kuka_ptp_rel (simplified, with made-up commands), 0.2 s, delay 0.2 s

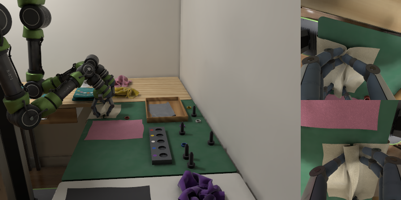R joints -50 3 113 -27 -86 -141, 398 78 17, 0 0 -100, -100 -10 0, 28, tips 0 -16 146, 12 32 147, -12 27 147. L joints -2 -15 134 -7 -80 -171, 405 222 35, 0 0 -100, 99 14 0, 0, tips 0 -10 139, 12 -24 145, -12 -22 145. Torso joints 554. Base. Camera 590 -1149 509, 4 94 -33, 100 -5 -2

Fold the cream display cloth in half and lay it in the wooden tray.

R: GRIP(1.4)
R: SET_thumb({thumb_x 0.0, thumb_y 2.0, thumb_z -0.8})
R: SET_index({index_x 0.0, index_y -2.7, index_z -0.8})
R: SET_middle({middle_x 0.0, middle_y -1.5, middle_z -0.6})
